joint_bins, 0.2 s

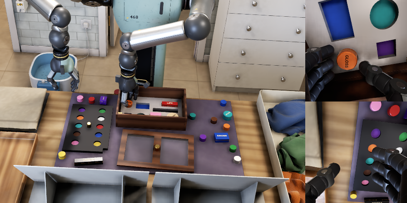R joints 138 61 -137 128 -74 14 49, 414 -333 177, 0 1 -100, -17 98 1, 50, tips 0 -35 145, 23 33 146, 0 33 146, -23 33 146. L joints 100 -4 -111 108 -66 4 2, 362 -75 58, -1 0 -100, 95 -31 -1, 38, tips 0 13 144, 23 -42 147, 0 -42 146, -23 -43 147. Torso joints 717. Base. Camera 1822 -46 1314, -76 4 -65, 1 100 6

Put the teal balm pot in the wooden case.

128 128 128 128 128 128 128 101 128 128 128 128 128 128 128 128 128 128 128 128 137 144 135 144 122 134 135 116 128 139 129 128 123 128 128 123 128 128 123 128 128 128 128 128
